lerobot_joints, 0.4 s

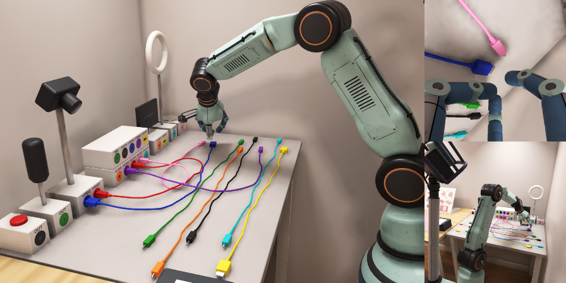R joints 15 15 91 -34 50 84, 525 -259 53, 11 -53 -84, 17 -82 54, 19, tips 0 -7 132, 20 11 146, -20 11 146. Torso joints 51. Base. Camera 149 843 446, 30 -89 -35, -95 -32 -2
{"j1.pos": 15.2, "j2.pos": 15.3, "j3.pos": 90.8, "j4.pos": -34.3, "j5.pos": 50.4, "j6.pos": 83.7, "grip.pos": 13, "thumb_x.pos": 0.0, "thumb_y.pos": -6.5, "thumb_z.pos": 131.7, "index_x.pos": 19.6, "index_y.pos": 11.1, "index_z.pos": 146.5, "middle_x.pos": -19.8, "middle_y.pos": 11.2, "middle_z.pos": 146.3, "t1.pos": 50.7, "forward.pos": 0.0, "left.pos": 0.0, "turn_left.pos": 0.0}

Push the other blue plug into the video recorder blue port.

{"j1.pos": 14.7, "j2.pos": 15.7, "j3.pos": 91.4, "j4.pos": -35.0, "j5.pos": 50.1, "j6.pos": 85.4, "grip.pos": 14, "thumb_x.pos": 0.0, "thumb_y.pos": -7.0, "thumb_z.pos": 131.5, "index_x.pos": 19.9, "index_y.pos": 11.4, "index_z.pos": 146.6, "middle_x.pos": -20.1, "middle_y.pos": 11.5, "middle_z.pos": 146.4, "t1.pos": 50.7, "forward.pos": 0.0, "left.pos": 0.0, "turn_left.pos": 0.0}
